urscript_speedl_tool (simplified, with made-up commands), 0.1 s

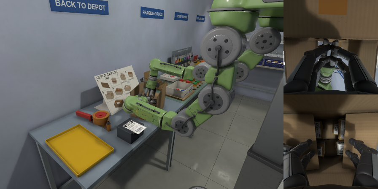R 70 506 1053, -11 99 4, 34 0 94, 96, tips 19 -56 147, 18 56 147, -18 51 147, -18 -55 146. L 36 475 963, 33 31 89, -94 1 34, 0, tips 18 4 146, 18 -5 146, -18 -5 146, -18 4 146. Base. Camera 614, 1 41 91, 100 -3 0

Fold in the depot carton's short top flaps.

right: speedl(in_tool([0.000, 0.000, 0.000, 0.00, 0.00, 0.00]), a=5)
right: rq_move(61)
right: set_thumb([0.000, 0.000, 0.000])
right: set_index([0.000, 0.000, 0.000])
right: set_middle([0.000, 0.000, 0.000])
right: set_ring([0.000, 0.000, 0.000])
left: speedl(in_tool([-0.168, 0.049, -0.080, 0.26, 0.22, -0.67]), a=5)
left: rq_move(255)
left: set_thumb([0.000, -0.024, -0.025])
left: set_index([0.000, 0.035, -0.040])
left: set_middle([0.000, 0.029, -0.040])
left: set_ring([0.000, -0.034, -0.040])
set_base([0.000, 0.000, 0.00])
